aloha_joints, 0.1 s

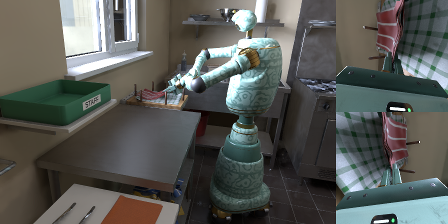R joints 90 24 -115 105 33 -76 36, 575 -57 965, 83 15 -53, 52 9 85, 5. L joints 67 29 -86 104 28 -79 12, 583 67 962, 84 -15 -53, -52 9 -85, 4. Torso joints 363. Base. Camera 160 1679 1413, 22 -91 -34, -97 -25 3
[1.170, 0.504, -1.509, 1.808, 0.495, -1.375, 0.214, 0.04, 1.566, 0.423, -1.998, 1.831, 0.584, -1.332, 0.625, 0.04, 0.363, 0.000, 0.000, 0.000]

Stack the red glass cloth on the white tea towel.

[1.128, 0.513, -1.517, 1.843, 0.458, -1.405, 0.246, 0.00, 1.532, 0.431, -2.001, 1.870, 0.573, -1.381, 0.654, 0.00, 0.363, 0.000, 0.000, 0.000]
